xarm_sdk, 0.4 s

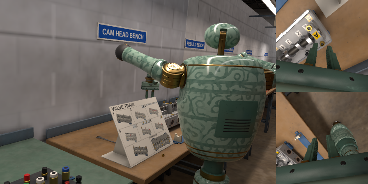R 433 -356 317, 0 0 -100, -90 -43 0, 22. L 454 252 223, 0 0 -100, 8 100 0, 22. Base. Camera -1094 595 534, 97 -17 -16, -16 -99 6
right.set_servo_cartesian([433.2, -355.9, 317.1, 179.8, 0.1, -64.4])
right.set_gripper_position(172)
left.set_servo_cartesian([453.7, 252.3, 223.3, -179.9, 0.0, 175.3])
left.set_gripper_position(172)
base.move(0.0, 0.0, 0.0)

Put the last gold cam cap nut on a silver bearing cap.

right.set_servo_cartesian([433.2, -355.8, 316.9, 179.8, 0.1, -64.4])
left.set_servo_cartesian([454.4, 252.3, 226.9, -179.9, 0.0, 175.2])
base.move(0.0, 0.2, 0.0)
